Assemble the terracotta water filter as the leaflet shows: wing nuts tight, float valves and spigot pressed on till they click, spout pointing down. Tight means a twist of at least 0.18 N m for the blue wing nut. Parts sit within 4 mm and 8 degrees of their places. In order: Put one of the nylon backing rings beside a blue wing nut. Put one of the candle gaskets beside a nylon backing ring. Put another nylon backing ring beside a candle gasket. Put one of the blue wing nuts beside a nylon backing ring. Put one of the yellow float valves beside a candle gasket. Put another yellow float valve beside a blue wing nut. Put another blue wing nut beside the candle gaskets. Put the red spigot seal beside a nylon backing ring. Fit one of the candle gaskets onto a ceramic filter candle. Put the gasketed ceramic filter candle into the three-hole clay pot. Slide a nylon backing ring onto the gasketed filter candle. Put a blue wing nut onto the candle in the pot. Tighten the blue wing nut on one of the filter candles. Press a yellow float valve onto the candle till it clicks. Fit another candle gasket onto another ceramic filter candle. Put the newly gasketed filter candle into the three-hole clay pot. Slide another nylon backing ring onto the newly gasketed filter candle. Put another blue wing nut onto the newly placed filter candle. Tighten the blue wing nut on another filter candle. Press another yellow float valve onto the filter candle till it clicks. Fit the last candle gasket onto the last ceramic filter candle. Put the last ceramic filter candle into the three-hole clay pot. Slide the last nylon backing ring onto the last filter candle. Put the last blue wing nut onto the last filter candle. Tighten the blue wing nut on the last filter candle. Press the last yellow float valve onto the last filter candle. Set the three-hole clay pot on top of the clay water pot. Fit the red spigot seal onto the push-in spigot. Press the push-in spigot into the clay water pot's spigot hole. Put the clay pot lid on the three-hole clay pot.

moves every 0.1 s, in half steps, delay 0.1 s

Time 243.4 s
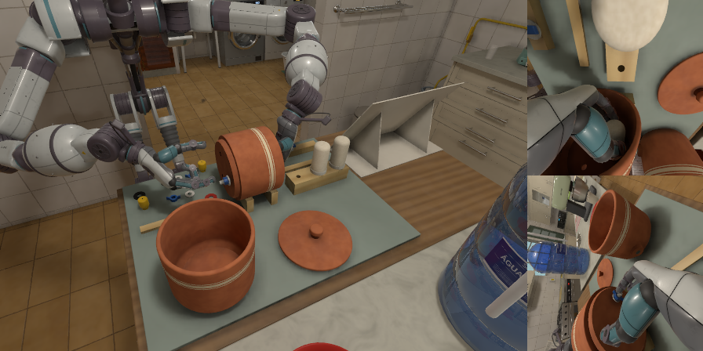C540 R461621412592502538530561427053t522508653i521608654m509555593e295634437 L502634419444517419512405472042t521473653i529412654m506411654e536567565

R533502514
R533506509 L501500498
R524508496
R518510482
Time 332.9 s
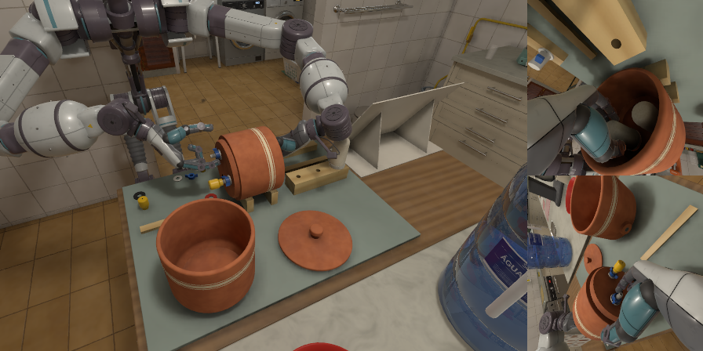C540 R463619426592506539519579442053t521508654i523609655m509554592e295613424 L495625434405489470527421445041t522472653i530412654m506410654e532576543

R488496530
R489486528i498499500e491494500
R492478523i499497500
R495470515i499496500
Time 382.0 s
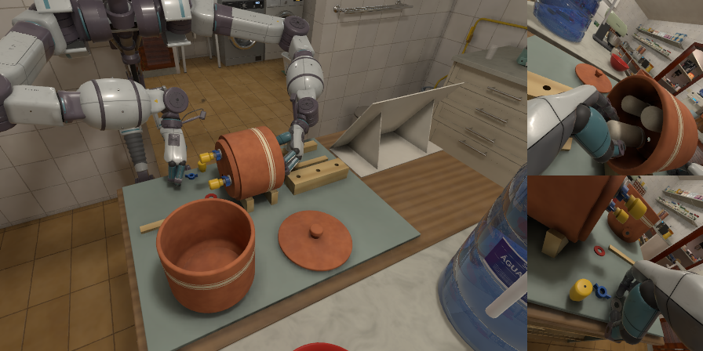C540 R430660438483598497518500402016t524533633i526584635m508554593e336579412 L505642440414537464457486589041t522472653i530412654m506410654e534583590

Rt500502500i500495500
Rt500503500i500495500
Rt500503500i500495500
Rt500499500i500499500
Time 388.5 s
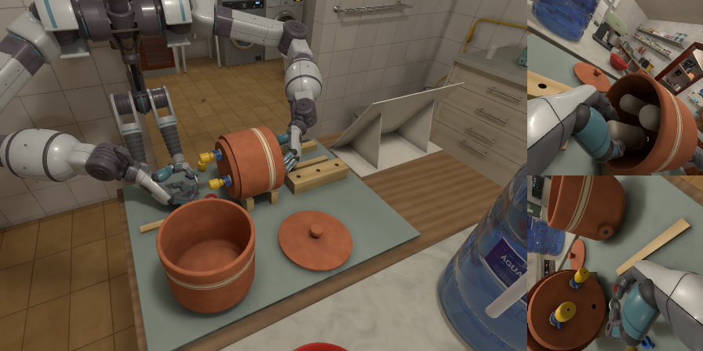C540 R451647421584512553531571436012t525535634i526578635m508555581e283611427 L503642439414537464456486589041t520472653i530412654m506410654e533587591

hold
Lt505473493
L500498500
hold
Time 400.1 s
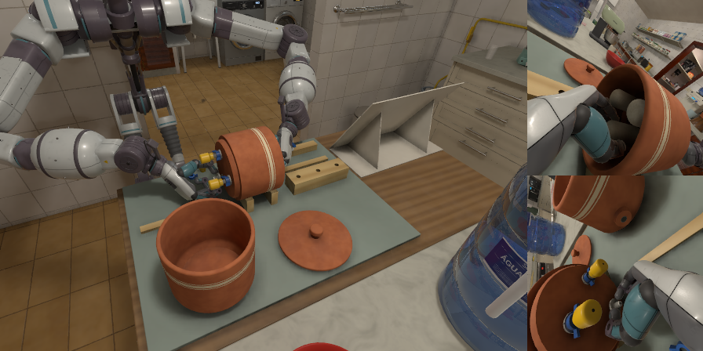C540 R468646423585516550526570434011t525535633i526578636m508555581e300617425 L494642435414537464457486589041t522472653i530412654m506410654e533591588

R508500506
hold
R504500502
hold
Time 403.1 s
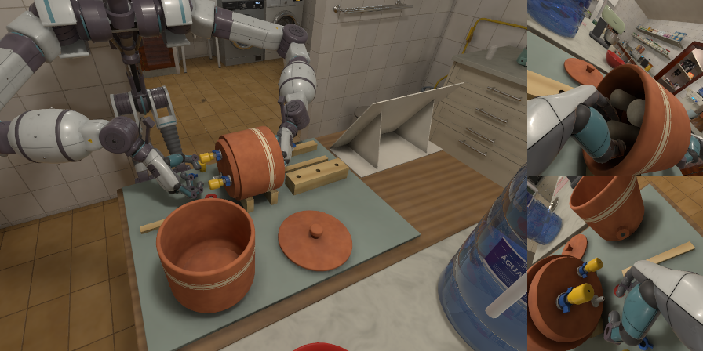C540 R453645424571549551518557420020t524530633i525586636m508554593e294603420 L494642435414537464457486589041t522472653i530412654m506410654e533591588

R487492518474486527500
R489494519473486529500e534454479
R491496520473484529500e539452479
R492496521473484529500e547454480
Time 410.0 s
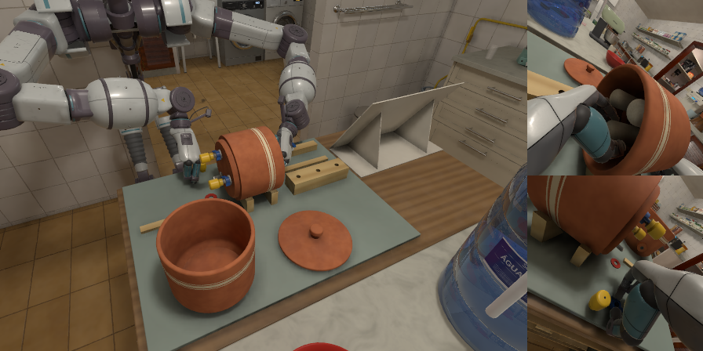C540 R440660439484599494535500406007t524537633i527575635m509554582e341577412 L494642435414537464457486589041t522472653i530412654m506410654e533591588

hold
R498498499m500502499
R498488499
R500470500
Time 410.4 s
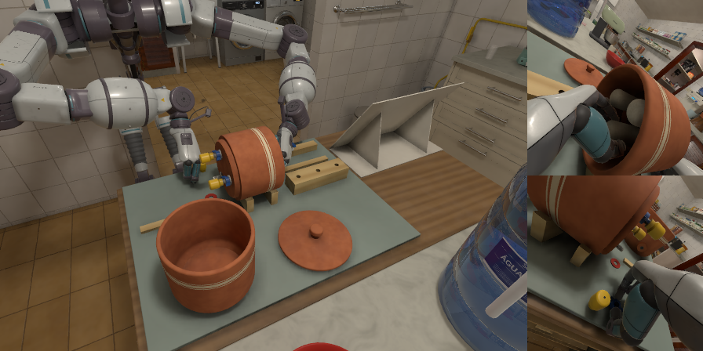C540 R440660439484599494535500406007t524537633i527575635m509555579e341577412 L494642435414537464457486589041t522472653i530412654m506410654e533591588

R500448500
R501446494507504494500e478474494
R500458487517508484500e451488492
R499476479525510476500e430508493
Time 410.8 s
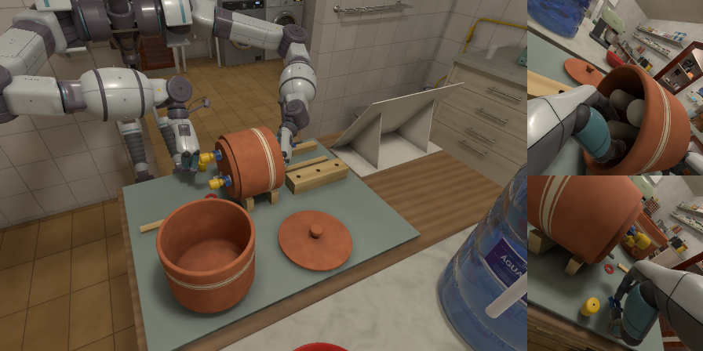C540 R440651438487599497534502406008t524537633i527575635m509556579e339573411 L494642435414537464457486589041t522472653i530412654m506410654e533591588

R500488478528512473500e420524495
R500494476528512473500e425528500
R503498479526512473500e428532502
R503498479526514473500e431532505
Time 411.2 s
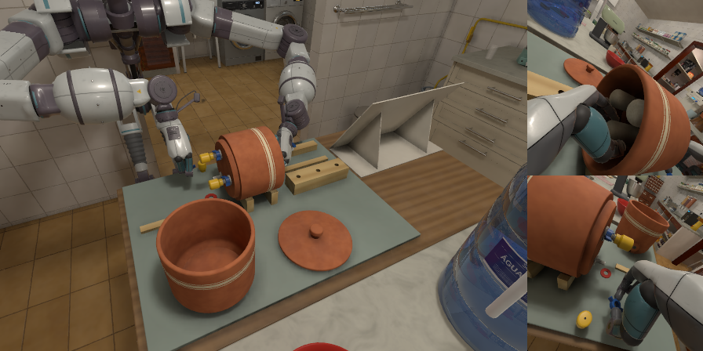C540 R441648435505599516527514405008t524537633i527575635m509556579e325576410 L494642435414537464457486589041t522472653i530412654m506410654e533591588

R504498482526514473500e432534508
R503498479527514471500e433534510
R502502481527512471500
R503502479526512473500
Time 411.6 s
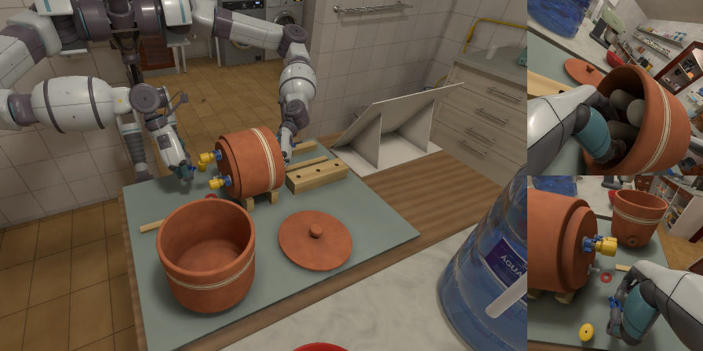C540 R443648432526591533522528406008t524537633i527575635m509556579e312583412 L494643435414537464457486589041t522472653i530412654m506410654e533591588

R505500480526512473500
R506502483528514473500
R505504485529514472500
R506504483527514471500e454532518 Lt502472492
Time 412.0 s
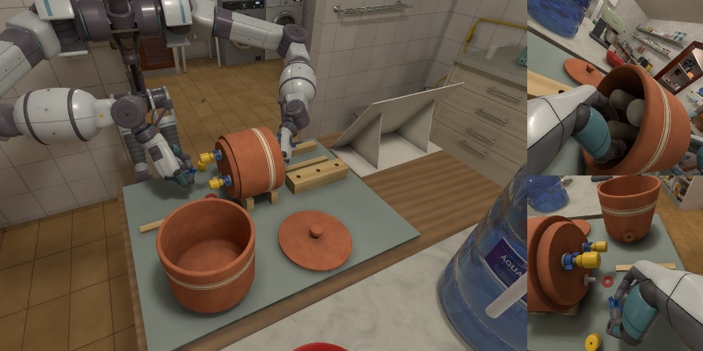C540 R445647429545577546520541411008t524537633i527575635m509556579e301590414 L494642435414537464457486589041t522472653i530412654m506410654e533591588

R505504485526514473500
R505504485526514473500
R505508485526512473500
R505508485526512473500
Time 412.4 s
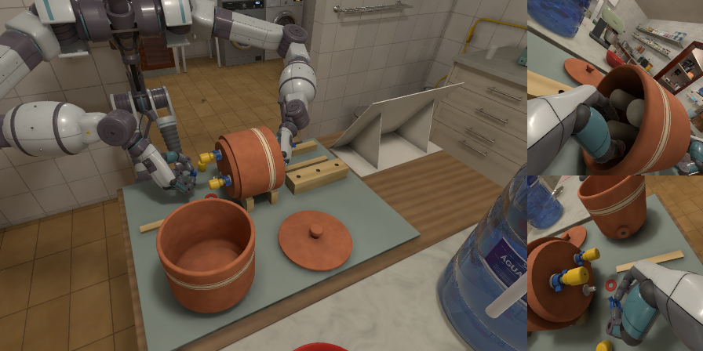C540 R447647426562557553521554418008t524537633i527575635m509556579e293597418 L494642435414537464457486589041t521472653i530412654m506410654e533591588

R508508484526514473500
R507510486527514471500
R506510487527514471500e478536523
R510510489525514474500
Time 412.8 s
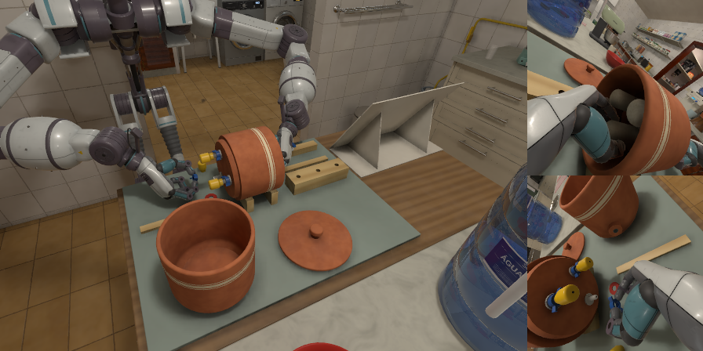C540 R449648423576533556525564427008t524537633i527575635m509556579e287605423 L494642435414537464457486589041t521472653i530412654m506410654e533591588

R515508492525512476500
R522510500520508481500
R530506507511506490500
R528502511504504495500
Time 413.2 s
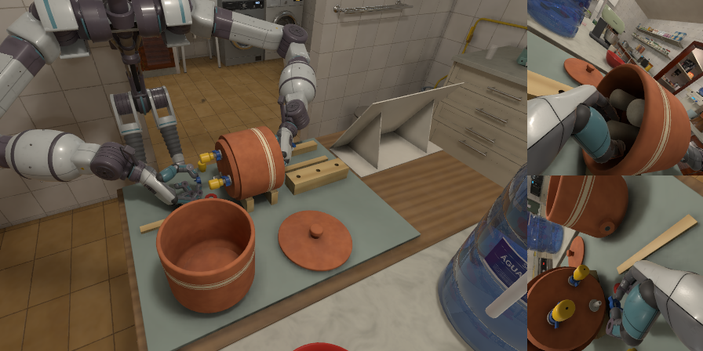C540 R453649422583513554530571436008t524537633i527575635m509556579e286612426 L494642435414537464457486589041t521472653i530412654m506410654e533591588

hold
hold
R498498499
hold
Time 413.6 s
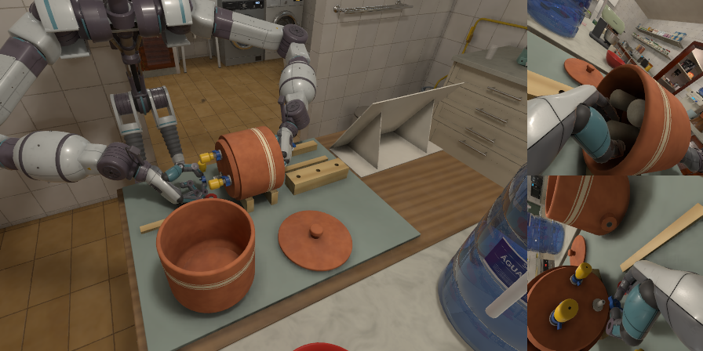C540 R456649423584512553530571436008t524537633i527575635m509556579e289615427 L494642435414537464457486589041t521472653i530412654m506410654e533591588

R503498499
R507498499
R512498499
R512498497 Lt504472492m500509498
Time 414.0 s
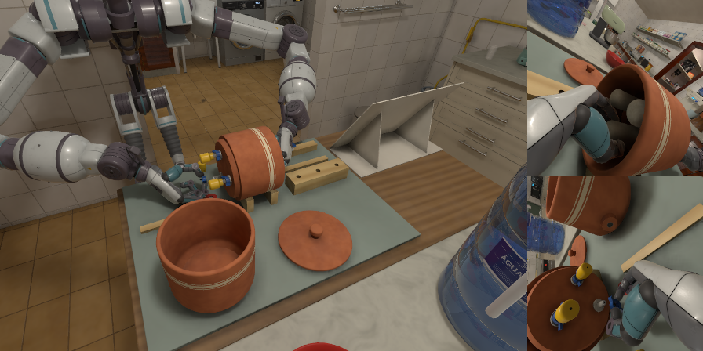C540 R457648423584512553530571436008t524537633i527575635m509556579e289615426 L494642435414537464457486589041t521472653i530412654m506410654e533591588

R512496497
R511496496
R510496498
R510496498
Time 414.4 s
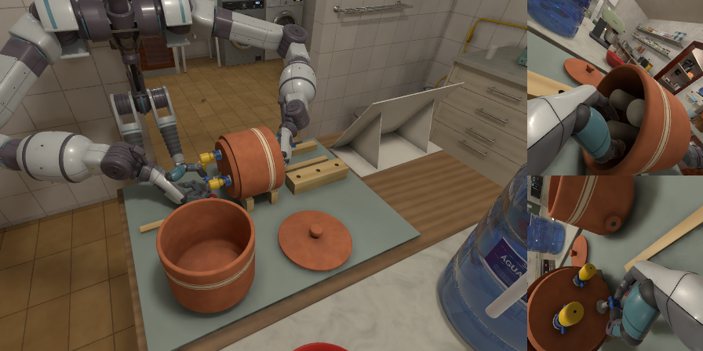C540 R459648422584512553530571436008t524537633i527575635m509556579e292615426 L494642435414537464457486589041t521472653i530412654m505410654e533591588

R511498496
R511498496
R510498498
R508498502
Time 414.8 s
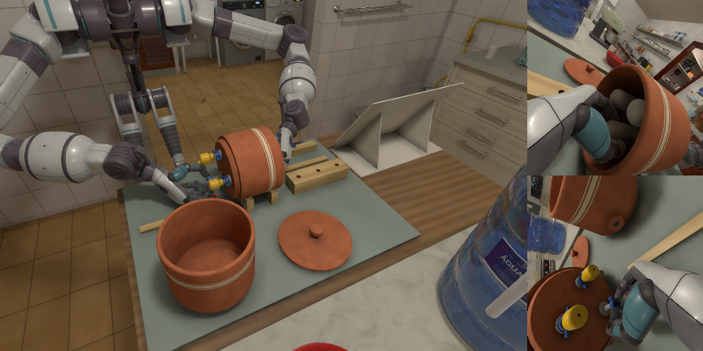C540 R462647421584512553530571436008t524537633i527575635m509556579e294615425 L494642435414537464457486589041t521472653i530412654m505410654e533591588

R507500503
R506500505
R506500505
R505500503
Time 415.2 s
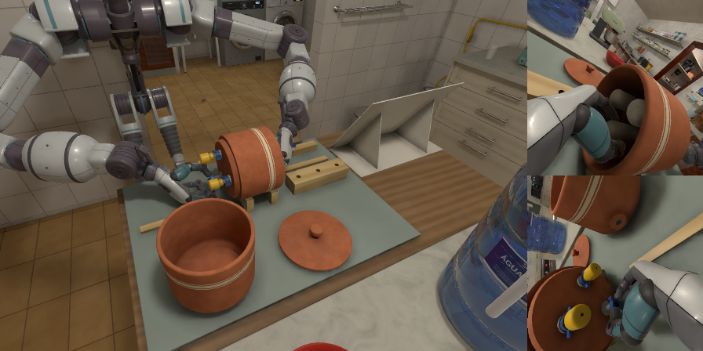C540 R463647422584512553530571436008t524537633i527575635m509556579e295616425 L494642435414537464457486589041t521472653i530412654m505410654e533591588

R507500503e506496496
R509500504
R509500504
R509500504
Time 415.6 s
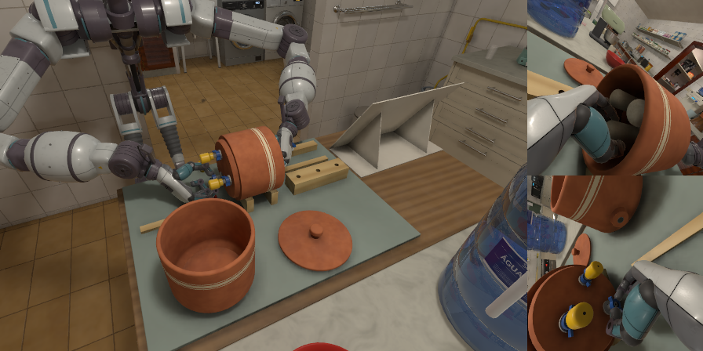C540 R465647423584512553530571436008t524537633i527575635m509556579e297616425 L494642435414537464457486589041t521472653i530412654m505410654e533591588

R509500504
R511500505
R511500505
R511500505
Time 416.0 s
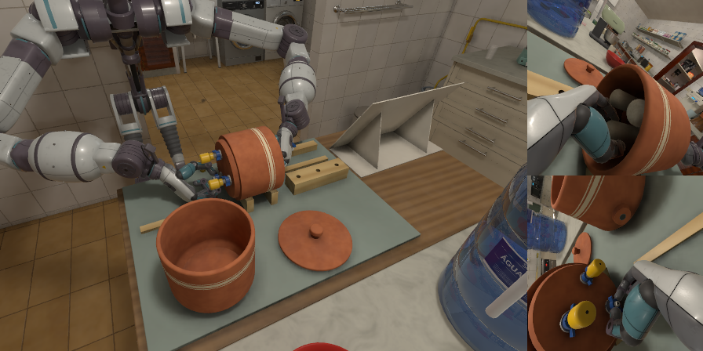C540 R467647424584512553530571436008t524537633i527575635m509556579e299616425 L494642435414537464457486589041t521472653i530412654m505410654e533591588

R509500504
R509500504
R507500503
R500500500 L500500500
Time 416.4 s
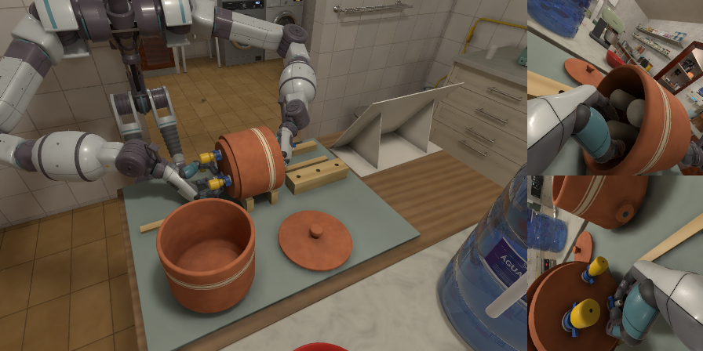C540 R469647424584512553530571436008t524537633i527575635m509556579e300617425 L495642435414537464457486589041t521472653i530412654m505410654e533591588

hold
Rt502507498i501494497m500500499
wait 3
Rt502506498
Rt501503499i501497499
Rt499500500i500499500
Rt500499500i500501500
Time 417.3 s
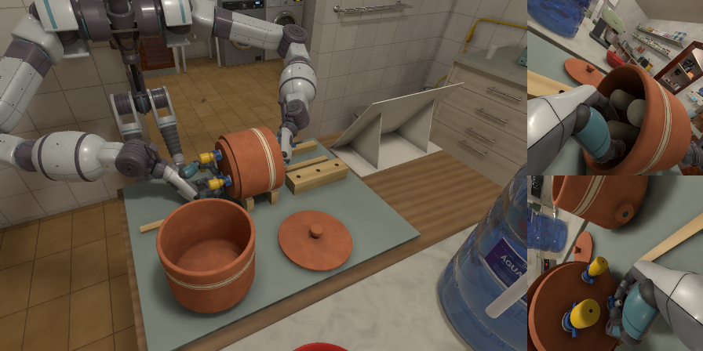C540 R468647424584512553530571436009t525537633i527575635m509556578e300617425 L494642435414537464457486589041t521472653i530412654m505410654e533591588

hold
Rt500499500i500501500
Rt500498500i500502500
Rt500494501i499506499m500500502
Rt500490501i498512499m500499507
Rt500489501i498512500m500498509
Ri499510500m500498509
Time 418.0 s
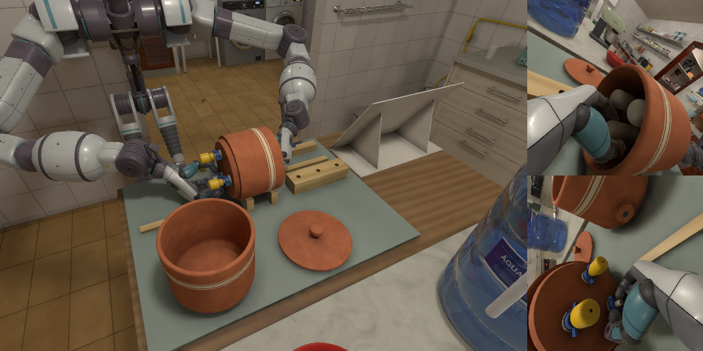C540 R468647424584512553530571436018t524530634i526582635m509555581e300617425 L494642435414537464457486589041t521472653i530412654m505410654e533591588

Rt500498499m500500507
Rt500501499m500501505
hold
Rm500500502
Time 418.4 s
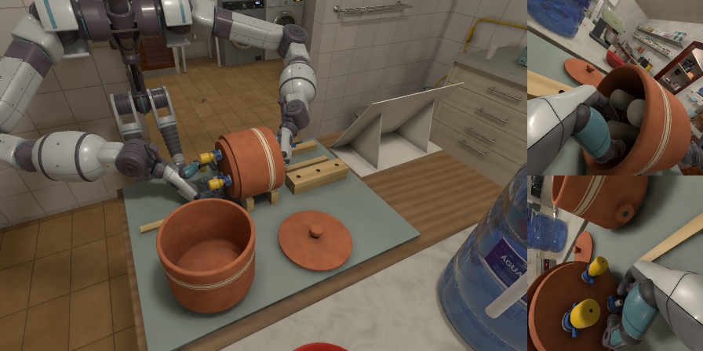C540 R468647424584512553530571436029t524524634i525592635m509554591e300617425 L494642435414537464457486589041t521472653i530412654m505410654e533591588

R494500499
R488500497
R482500491t499496505i499504505
R478500490t496494510i498503507
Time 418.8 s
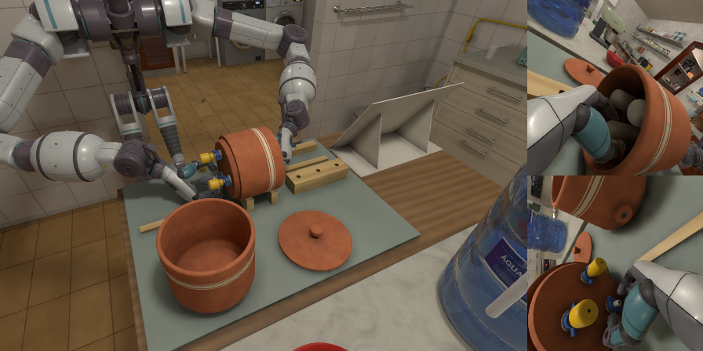C540 R467647424584512553530571436028t524525633i525592635m509554593e299617425 L494642435414537464457486589041t521472653i530412654m505410654e533591588

R475500488t499497504i499503504
R475500488t496496506i498504506
R473502487t498495508i498508511
R471504486t499492512i498508514
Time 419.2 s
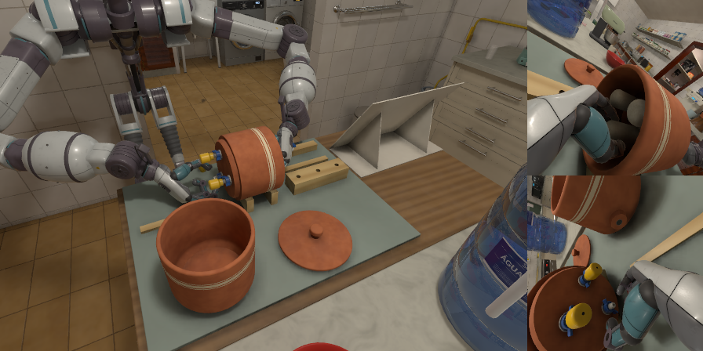C540 R462647422584512553530571436036t521519642i523596643m509554593e295616425 L495642436414537464457486589041t521472653i530412654m505410654e533591588

R478502490t503492509i499512510
R486498493t502495505i500506504
R487478505t503497501i500503500e486482496
R482446518t502498501e478472494 Lt505472492
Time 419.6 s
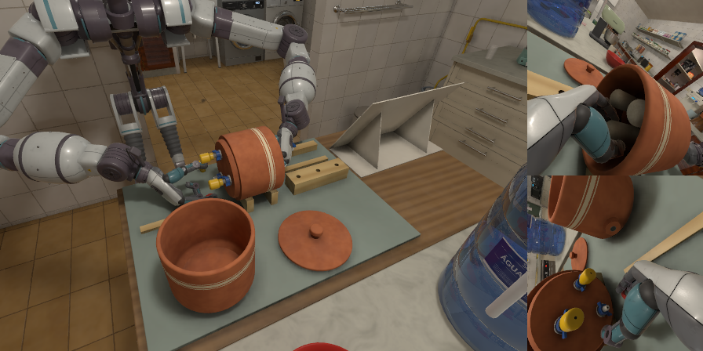C540 R458647420584512553530571436051t522510653i521609656m509554593e291615426 L494642435414537464457486589041t521472653i530412654m505410654e533591588

R478420527t501497500e472466493
R476416533t498498500e472468493
R491434529 L498498499
R514470522 L498498499
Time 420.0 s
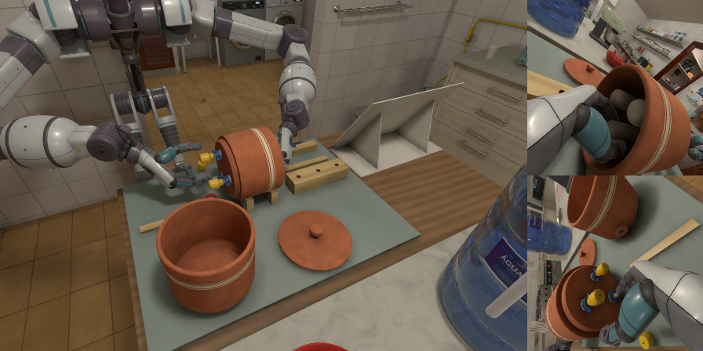C540 R454632425584512552530571436053t523508653i521608655m509554593e286609425 L494642435414537464457486589041t522472653i530412654m505410654e533591588

R532496517
R533504514
R527506504
R519512489
